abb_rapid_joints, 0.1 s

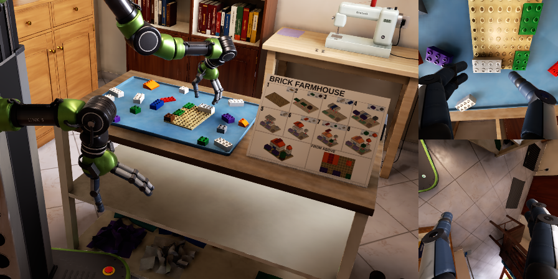R joints 1 -33 129 0 -105 0, 307 -226 122, 52 -2 -86, 86 -3 52, 126, tips 0 -75 146, 12 74 147, -12 74 147. L joints 33 27 57 -36 -102 -65, 473 553 74, 0 0 -100, -86 50 0, 73, tips 0 46 145, 12 -44 147, -12 -44 146. Torso joints 724. Base. Camera 528 -1127 817, -1 87 -49, 100 6 7
T_ROB_R: MoveAbsJ [1.4,-33.0,129.1,0.0,-105.0,0.4], vmax, fine, tool0;
T_ROB_R: g_MoveTo 126.1;
T_ROB_R: Set_thumb [0.0,-74.9,145.6];
T_ROB_R: Set_index [11.5,73.7,146.7];
T_ROB_R: Set_middle [-11.5,73.7,146.7];
T_ROB_L: MoveAbsJ [33.2,27.2,57.0,-35.8,-102.0,-65.4], vmax, fine, tool0;
T_ROB_L: g_MoveTo 72.7;
T_ROB_L: Set_thumb [0.0,45.5,145.3];
T_ROB_L: Set_index [11.5,-44.3,146.5];
T_ROB_L: Set_middle [-11.5,-44.3,146.2];
Set_torso [724.1];
Set_base [0.0,0.0,0.0];

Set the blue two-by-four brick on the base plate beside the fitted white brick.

T_ROB_R: MoveAbsJ [1.5,-33.0,129.1,0.0,-105.0,0.3], vmax, fine, tool0;
T_ROB_R: Set_index [11.5,73.6,146.8];
T_ROB_R: Set_middle [-11.5,73.6,146.8];
T_ROB_L: MoveAbsJ [32.3,28.9,54.2,-35.3,-101.7,-64.1], vmax, fine, tool0;
T_ROB_L: g_MoveTo 72.9;
T_ROB_L: Set_thumb [0.0,46.1,144.9];
Set_base [-7.3,1.7,-0.1];
